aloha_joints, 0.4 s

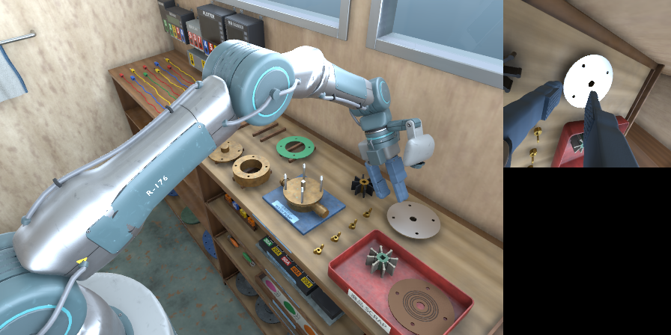R joints -5 65 57 145 -66 20, 754 -68 80, -1 -52 -85, 2 -85 52, 38. Torso joints 234. Base. Camera 162 -356 676, 41 65 -64, 80 -59 -8
[-0.085, 1.127, 0.996, 2.535, -1.151, 0.356, 0.42, 0.234, 0.000, 0.000, 0.000]

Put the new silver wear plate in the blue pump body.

[-0.092, 1.142, 0.978, 2.526, -1.136, 0.362, 0.42, 0.234, 0.000, 0.000, 0.000]
